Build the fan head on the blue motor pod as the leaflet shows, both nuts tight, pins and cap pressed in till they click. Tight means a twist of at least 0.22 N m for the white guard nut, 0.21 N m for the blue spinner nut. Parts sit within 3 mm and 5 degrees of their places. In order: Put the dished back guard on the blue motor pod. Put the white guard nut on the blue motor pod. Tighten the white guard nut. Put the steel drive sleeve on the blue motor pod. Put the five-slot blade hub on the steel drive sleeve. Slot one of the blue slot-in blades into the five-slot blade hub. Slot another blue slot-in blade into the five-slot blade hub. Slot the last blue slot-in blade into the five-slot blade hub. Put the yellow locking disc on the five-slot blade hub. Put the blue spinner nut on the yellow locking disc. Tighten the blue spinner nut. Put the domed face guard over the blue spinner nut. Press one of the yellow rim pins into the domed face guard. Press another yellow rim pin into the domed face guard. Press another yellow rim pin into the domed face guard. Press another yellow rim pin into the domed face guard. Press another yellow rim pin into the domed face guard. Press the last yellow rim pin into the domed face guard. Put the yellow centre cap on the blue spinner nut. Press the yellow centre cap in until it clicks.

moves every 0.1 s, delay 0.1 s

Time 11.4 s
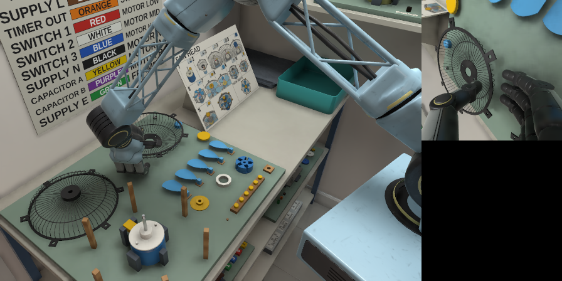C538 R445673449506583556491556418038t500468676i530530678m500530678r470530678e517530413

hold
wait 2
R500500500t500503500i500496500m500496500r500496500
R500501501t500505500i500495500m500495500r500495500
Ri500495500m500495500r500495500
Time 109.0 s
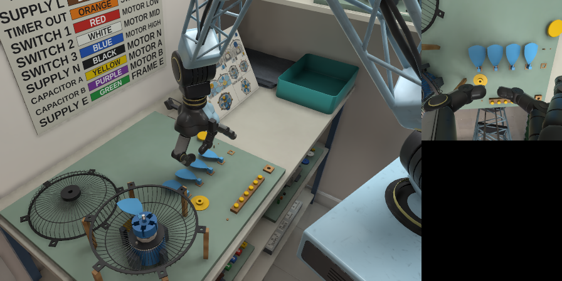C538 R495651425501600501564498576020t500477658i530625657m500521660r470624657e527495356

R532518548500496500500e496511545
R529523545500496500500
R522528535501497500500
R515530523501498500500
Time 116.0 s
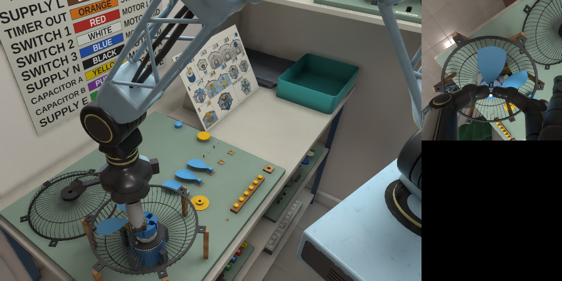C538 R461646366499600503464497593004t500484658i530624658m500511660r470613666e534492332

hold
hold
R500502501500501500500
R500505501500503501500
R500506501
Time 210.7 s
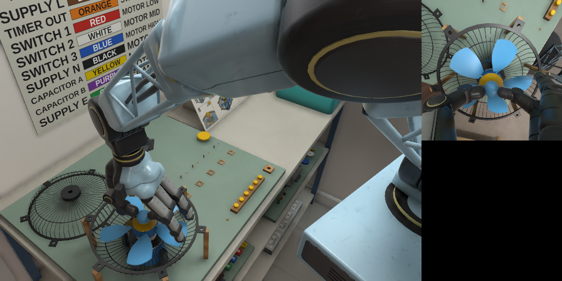C538 R465648367504600498595495470021t500476657i530596676m500521659r470595676e527510301

hold
hold
R501501500t500510495i500499500m500484492
R501500500t500504498m500493497
Rt500499500i500501500m500499500
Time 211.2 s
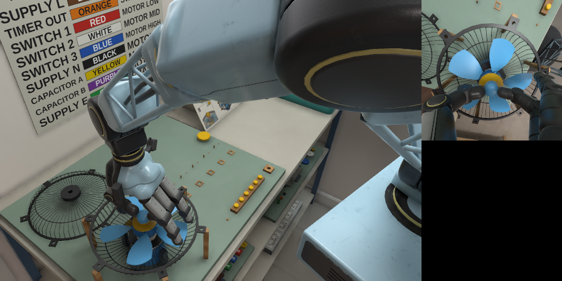C538 R465647367504600497594495467021t500476657i530595676m500521659r470595676e526511300

R501500500500498500500i500501500m500501500
R501500500500487500500t500499500
R500501500500475500500t500499500m500502500
R500501500500463500500t500497500m500503500e504488513
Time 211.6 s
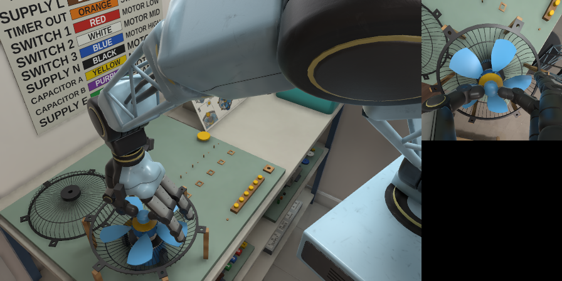C538 R465647367505600498598495479024t500474657i530596676m500522659r470595676e527510300

R501500500500455500500t500496500m500504500
R501500500500451500500t500496500
R500500501500450500500t500498500i500509495r500510495e507484520
R500499501500450500500t500500501i500516491r500519489
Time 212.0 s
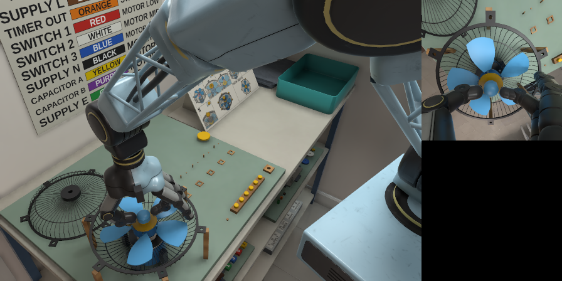C538 R466648367504600501589495545031t500471657i530596676m500525659r470595676e529504308

R500499500500451500500i500520487r500520488
R500500500500451500500i500516489r500518488
R500500500500451500500i500513490r500511492e507486524
R500500500500451500500r500507494
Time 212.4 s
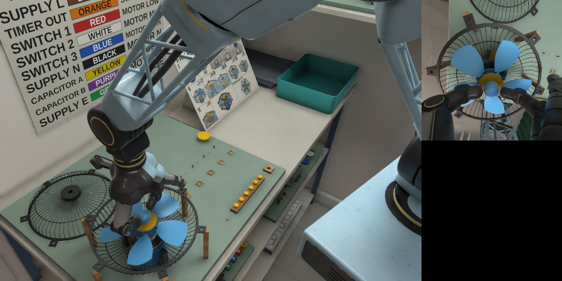C538 R465648367502600504536495593031t500471658i530618663m500526660r470620661e532498318

R501500500499452500500i500505496m500501501
R501499501499459500500e506490523
R500499501500468501500i500501499
R500500499500482501500r500501499
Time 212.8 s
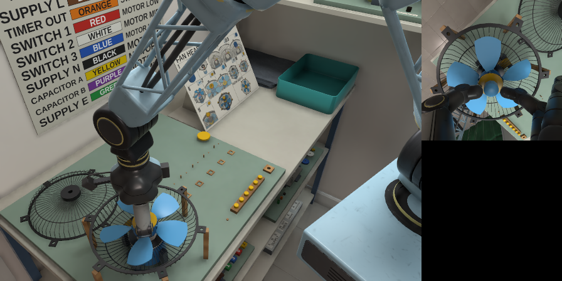C538 R465648368498600504471496596032t500471658i530625657m500527660r470624658e534492328

hold
Ri500502498
Ri500503497
Rt500502500i500503498m500498500
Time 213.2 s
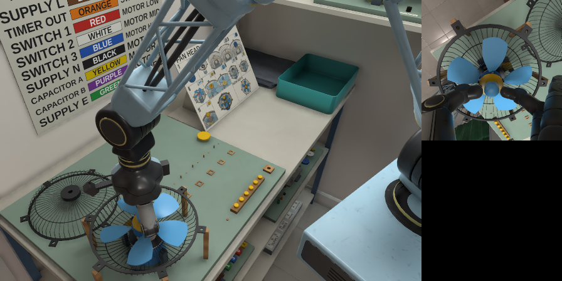C538 R465648367497600504461495592032t500471658i530622659m500527660r470624657e535491331

Rt500505500m500495500
R500501501m500495500
Rt500504500m500495500
Rt500501499m500496498r500500501
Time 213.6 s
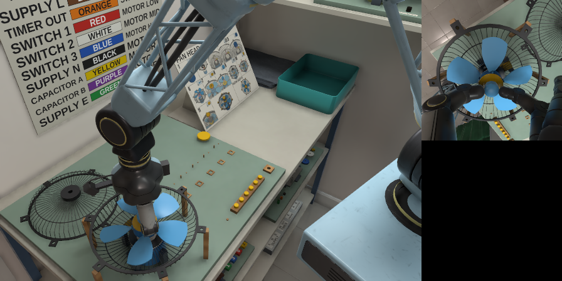C538 R465648367497600504462495592025t500474658i530624657m500523661r470625657e535491331

Rt500506496i500495505m500487493r500495505
Rt500511494i500493506m500480489r500493506
Rt500513493i500493506m500478488r500491508
R500500500500501500500t500514494i500490508m500478489r500492506
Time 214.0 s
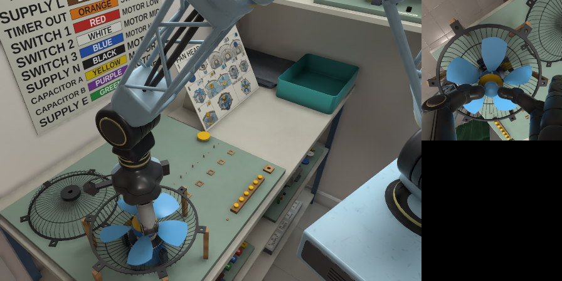C538 R465648368497600504462495592022t500475657i530616664m500521659r470618663e535492331

R500500500500509500500t500514493i500494505r500492506
R500501500500518500500i500496503r500492506
R500501500500526500500i500497502r500492505
R501501500500532499500
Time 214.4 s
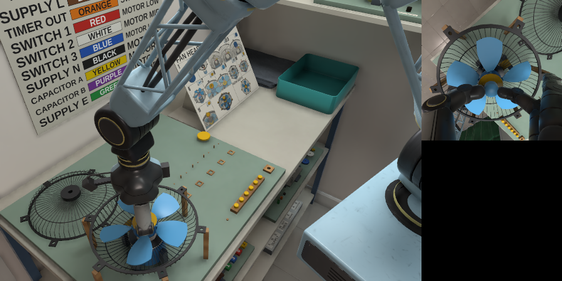C538 R465648368498600504478496598022t500476657i530610669m500521659r470610669e534492329

R501502500500536500500
R500502500500537500500t500514493i500498501r500496502
R500502500500537500500r500494503e493513477
R500503500500536499500i500497501m500478488
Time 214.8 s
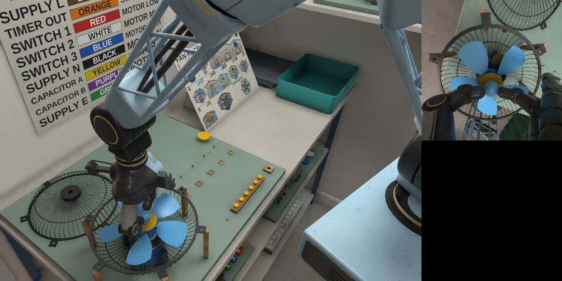C538 R465647367501600504529496596022t500476657i530607671m500521660r470604672e533495322

R501503500500536499500i500496502r500495502
R501503500500537500500i500495503r500496502
R500503501501537500500i500494503r500496502
R501503500501536500500
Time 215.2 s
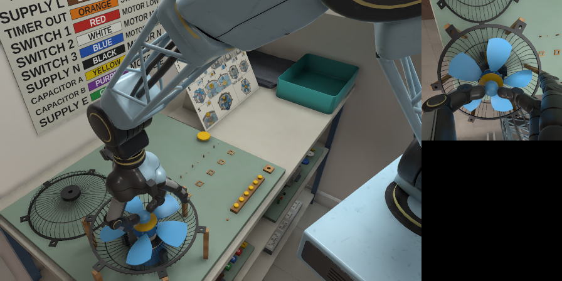C538 R465647367503600502573496568022t500476657i530602673m500521660r470597675e531500314

R501503500500536500500
R501503500500536500500i500497501e492515483
R500504501500534499500
R500504501500529499500i500497501r500499500
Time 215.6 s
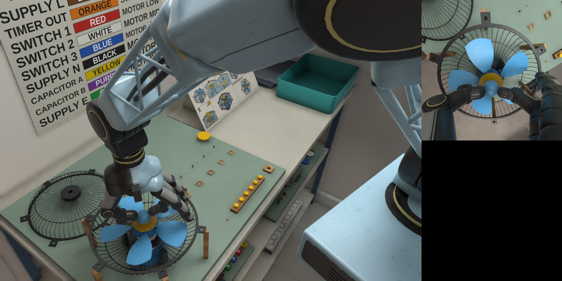C538 R465647367504600500597496523021t500476657i530597675m500521660r470596676e529505307

R501503501500524500500
R501503500500520500500
R501503500500516500500
R501503500500513500500
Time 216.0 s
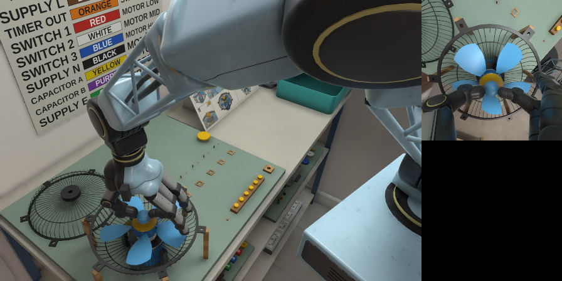C538 R465647367504600499599496491022t500476657i530595676m500521660r470594676e527508303

R501503500500511499500
R501503500500508499500
R501503500500505500500
hold
